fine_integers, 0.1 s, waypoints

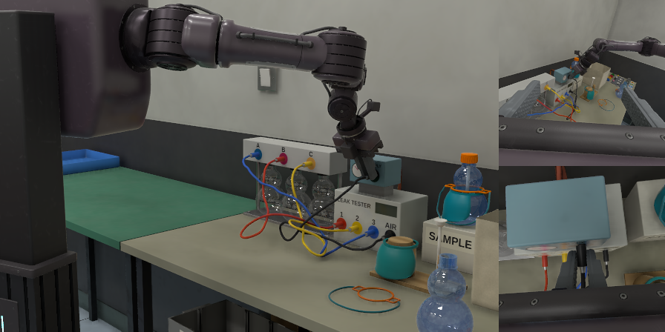R 603 -433 204, 46 -18 -87, -35 -94 1, 12. L 492 159 478, 15 -99 -7, -98 -16 13, 110. Base. Camera -959 -906 522, 87 45 -18, 46 -89 0
60250,-43312,20384,28924,-5249,7706,1247,49248,15910,47817,14317,-10678,11899,11000,0,0,0

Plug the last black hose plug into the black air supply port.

60281,-43293,20410,28776,-5299,8144,3047,49525,15674,47745,14320,-10690,11905,11000,34,-14,2
